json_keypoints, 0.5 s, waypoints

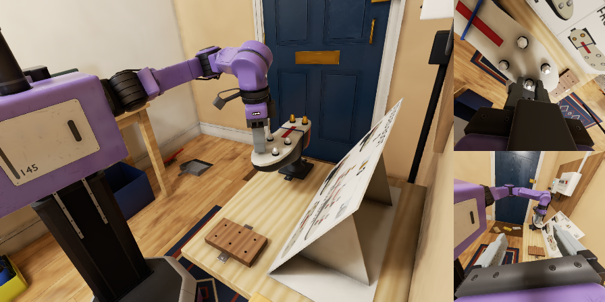R 364 -90 1174, -6 99 -15, 90 12 41, 94. L 438 398 964, 0 1 -100, 66 -75 0, 27. Camera 827 -36 1293, -67 55 -50, 69 71 -14
{"right": {"points": [370.8, -208.3, 1192.1, 312.5, -96.6, 1150.2, 415.6, -83.3, 1196.9]}, "left": {"points": [437.7, 396.9, 1084.3, 453.5, 380.0, 964.3, 422.9, 415.0, 964.4]}}

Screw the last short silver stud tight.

{"right": {"points": [371.2, -208.1, 1192.1, 312.8, -96.4, 1150.1, 416.0, -83.1, 1196.9]}, "left": {"points": [431.8, 399.5, 1124.3, 455.7, 386.8, 1005.1, 420.1, 416.8, 1003.8]}}
